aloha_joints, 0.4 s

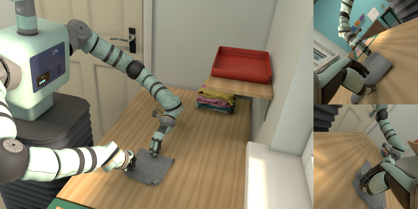R joints 70 56 -90 103 106 -25 -34, 436 -84 23, 5 12 -99, 11 99 12, 1, tips 13 34 103, 18 47 105, 4 48 105. L joints 53 33 -52 71 126 -67 -57, 500 40 19, -2 -28 -96, 11 95 -28, 29, tips 13 -19 105, 18 -61 105, 4 -60 105. Torso joints 231. Base. Camera 727 -720 723, -25 82 -52, 95 30 2
[0.933, 0.580, -0.910, 1.237, 2.193, -1.176, -1.000, 0.36, 0.013, -0.019, 0.105, 0.018, -0.061, 0.105, 0.004, -0.060, 0.105, 1.230, 0.975, -1.579, 1.796, 1.850, -0.433, -0.585, 0.01, 0.013, 0.034, 0.103, 0.018, 0.047, 0.105, 0.004, 0.048, 0.105, 0.231, 0.000, 0.000, 0.000]

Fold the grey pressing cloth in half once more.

[0.931, 0.578, -0.910, 1.235, 2.192, -1.176, -1.004, 0.38, 0.014, -0.017, 0.105, 0.018, -0.061, 0.105, 0.004, -0.060, 0.105, 1.294, 1.045, -1.620, 1.887, 1.744, -0.395, -0.409, 0.21, 0.012, 0.025, 0.104, 0.018, 0.053, 0.105, 0.004, 0.053, 0.105, 0.231, 0.000, 0.000, 0.000]
